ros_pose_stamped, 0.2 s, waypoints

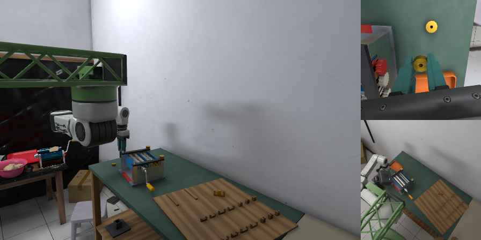R 673 402 108, 0 -1 -100, 1 100 -1, 23. Base. Camera -2 -701 569, 72 67 -21, 69 -73 4
pose: {position: {x: 0.6728, y: 0.4021, z: 0.1085}, orientation: {x: -0.006, y: -1.000, z: 0.003, w: 0.001}}
gripper: {position: 0.0232}
base: {forward: 0.0000, left: 0.0000, turn_left: 0.000}

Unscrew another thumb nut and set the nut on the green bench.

pose: {position: {x: 0.6797, y: 0.4208, z: 0.0601}, orientation: {x: -0.097, y: -0.995, z: 0.002, w: -0.003}}
gripper: {position: 0.0000}
